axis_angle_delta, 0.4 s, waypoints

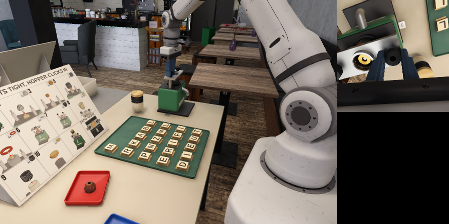R 611 -294 201, 0 0 -100, -2 100 0, 25. Base. Camera 107 525 500, 47 -75 -46, -84 -54 2

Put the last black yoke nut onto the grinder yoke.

position: 0.0 0.0 -0.3; rotation: 0.00 0.00 -1.00 16.7; gripper: 1.5
base: 0.0 0.0 0.0
